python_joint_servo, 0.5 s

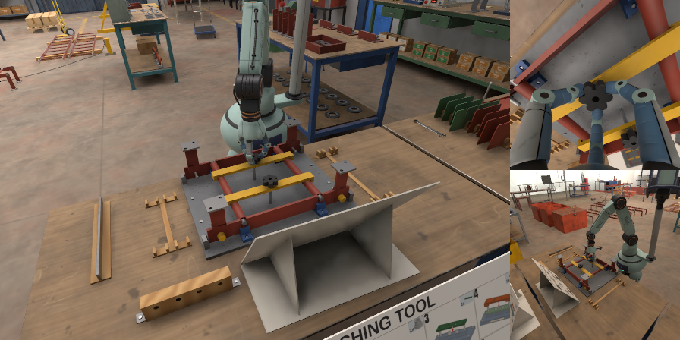R joints 27 12 125 6 36 -56, 327 -170 108, 0 0 -100, 90 43 0, 33, tips 0 -25 145, 24 10 146, -18 15 145. Torso joints 279. Base. Camera 1143 -460 676, -76 28 -58, 37 93 -4
arm.servo_j([0.463, 0.207, 2.186, 0.097, 0.633, -0.982])
arm.gripper.move(0.033)
arm.move_thumb(0.000, -0.025, 0.145)
arm.move_index(0.024, 0.010, 0.146)
arm.move_middle(-0.018, 0.015, 0.145)
torso.move(0.279)
base.move(0.000, 0.000, 0.000)

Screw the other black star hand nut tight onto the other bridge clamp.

arm.servo_j([0.464, 0.206, 2.187, 0.098, 0.632, -1.016])
arm.gripper.move(0.018)
arm.move_thumb(0.000, -0.002, 0.134)
arm.move_index(-0.009, -0.004, 0.126)
arm.move_middle(0.005, -0.005, 0.128)
